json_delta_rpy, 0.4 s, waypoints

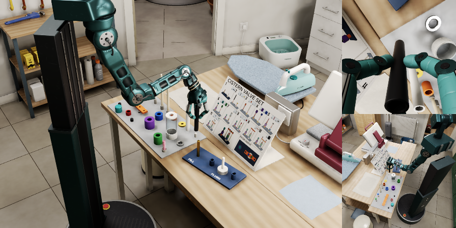R 447 217 156, 1 1 -100, -96 28 -1, 17, tips 0 -17 151, 14 8 150, -14 8 150. Base. Camera 620 -1556 1431, -14 80 -58, 99 16 -1

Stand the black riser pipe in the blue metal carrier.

{"arm": {"position": {"x": 17.3, "y": -95.0, "z": 58.7}, "rotation": {"roll": -0.4, "pitch": 0.3, "yaw": -8.6}, "grip": 0.01, "thumb": {"thumb_x": 0.0, "thumb_y": 8.2, "thumb_z": -3.6}, "index": {"index_x": -10.7, "index_y": -5.7, "index_z": -5.4}, "middle": {"middle_x": 10.7, "middle_y": -5.7, "middle_z": -5.4}}}
